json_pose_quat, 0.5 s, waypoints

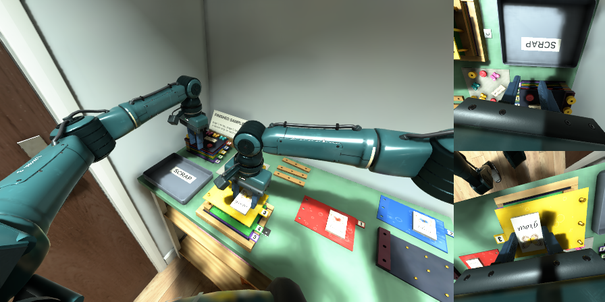R 420 62 899, 1 0 -100, 32 95 0, 49. L 592 288 933, -1 -1 -100, 48 87 -1, 38. Base. Camera 112 25 1307, 76 22 -61, 28 -96 0
{"right": {"position": [0.420, 0.062, 0.899], "rotation": [0.004, 0.161, 0.987, 0.000], "gripper": 0.049}, "left": {"position": [0.592, 0.288, 0.933], "rotation": [0.004, -0.250, -0.968, 0.005], "gripper": 0.038}, "base": [0.000, 0.000, 0.000]}

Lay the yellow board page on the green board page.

{"right": {"position": [0.419, 0.061, 0.862], "rotation": [0.005, 0.162, 0.987, 0.001], "gripper": 0.037}, "left": {"position": [0.592, 0.288, 0.934], "rotation": [0.005, -0.248, -0.969, 0.006]}, "base": [-0.001, 0.000, 0.000]}
